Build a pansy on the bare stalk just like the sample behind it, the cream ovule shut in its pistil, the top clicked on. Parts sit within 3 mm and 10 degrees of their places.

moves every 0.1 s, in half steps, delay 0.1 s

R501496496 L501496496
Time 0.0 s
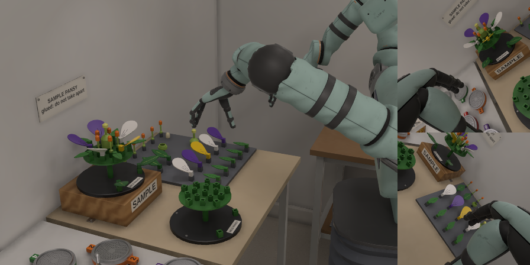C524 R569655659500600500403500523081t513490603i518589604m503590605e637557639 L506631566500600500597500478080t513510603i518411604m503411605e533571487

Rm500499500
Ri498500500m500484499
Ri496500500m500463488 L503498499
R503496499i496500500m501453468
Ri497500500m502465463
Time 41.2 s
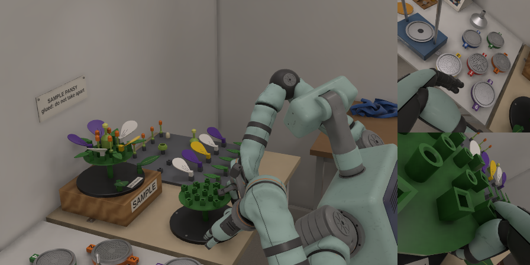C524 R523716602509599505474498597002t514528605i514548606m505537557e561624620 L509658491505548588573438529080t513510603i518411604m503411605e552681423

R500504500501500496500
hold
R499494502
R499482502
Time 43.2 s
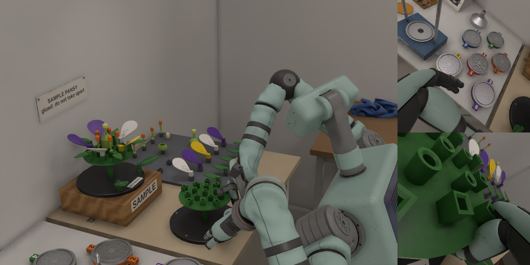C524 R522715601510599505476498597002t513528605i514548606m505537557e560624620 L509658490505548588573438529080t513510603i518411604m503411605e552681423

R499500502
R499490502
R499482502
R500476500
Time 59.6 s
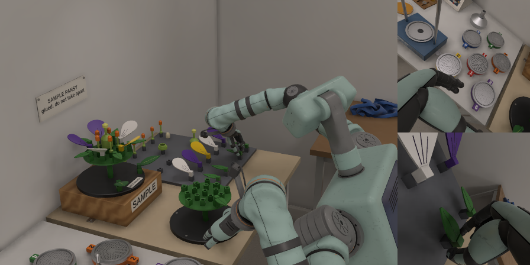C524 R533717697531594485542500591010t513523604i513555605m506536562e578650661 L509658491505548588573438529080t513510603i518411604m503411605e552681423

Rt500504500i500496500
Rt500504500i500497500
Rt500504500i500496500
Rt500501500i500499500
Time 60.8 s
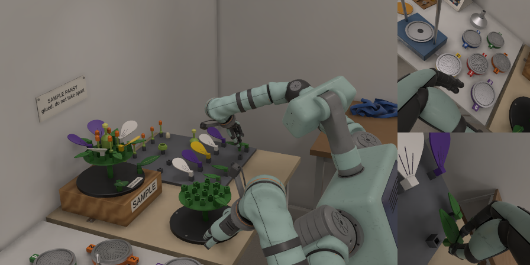C524 R531703695532594488534500594003t513528605i513550606m506537558e581642659 L509658491505548588573438529080t513510603i518411604m503411605e552681423

R449438441502432501500e513482498
R452454438499430502500
R455466437497428501500
R459472438498428499500
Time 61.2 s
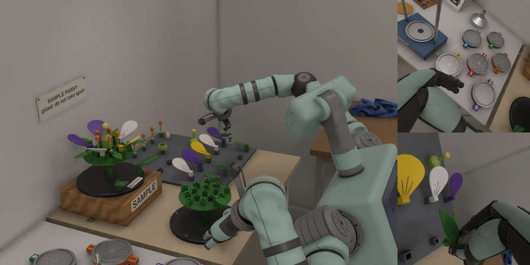C524 R519690681533594508476500597003t513528605i513550606m506537558e585639660 L509658491505548588573438529080t513510603i518411604m503411605e552681423

R465476438499428502500
R470478436499428502500
R473482435497428501500
R476484436497428501500
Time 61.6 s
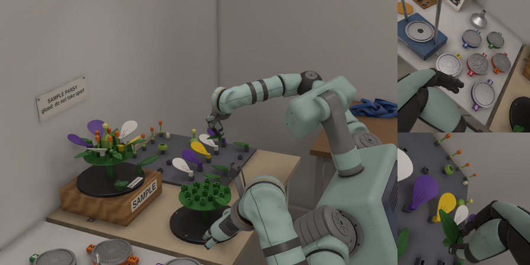C524 R511686669525594523433499574003t513528605i513550606m506537558e589640663 L509658491505548588573438529080t513510603i518411604m503411605e552681423

R481486436497428501500
R485488435497428501500
R489492436496428499500
R493492436496428499500
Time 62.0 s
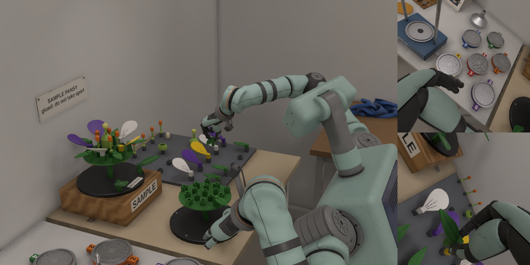C524 R506683654509594532404500527003t513528605i513550606m506537558e593643666 L509658491505548588573438529080t513510603i518411604m503411605e552681423

R498494435497428501500
R500496434497428501500t501505498i500496498e510512508
R505496434496428499500
R507496432496426499500
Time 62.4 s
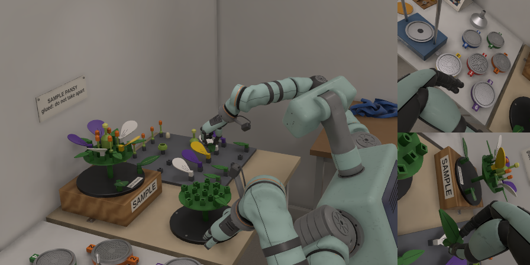C524 R505682638489594531406500466003t513528604i513550605m506537558e596646668 L509658491505548588573438529080t513510603i518411604m503411605e552681423

R511500434496428499500
R515500435496428499500
R518500432496426499500
R523502432497428497500
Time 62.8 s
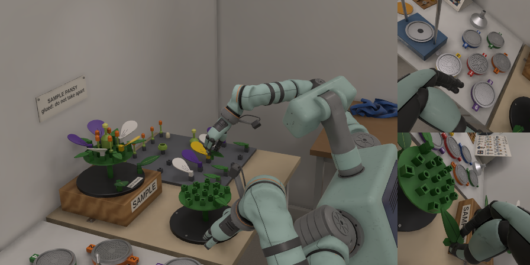C524 R507682624476595522434500425003t513528604i513550605m506537558e594650668 L509658491505548588573438529080t513510603i518411604m503411605e552681423

R525506430497428497500
R529508432497426497500
R533510433497428497500
R532514435497434497500
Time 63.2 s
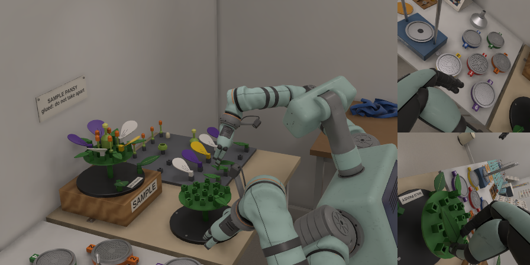C524 R512684609469595506483501401003t513528604i513550605m506537558e586656667 L509658491505548588573438529080t513510603i518411604m503411605e552681423

R527520448499448497500e462520486
R521520465499464497500
R512512483498482499500
hold
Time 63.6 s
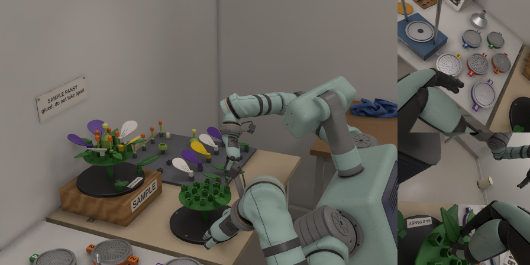C524 R517688598470595495518500402003t513528604i513550605m506537558e580659665 L509658491505548588573438529080t513510603i518411604m503411605e552681423

hold
hold
R502504501498500499500
R501512503497498501500
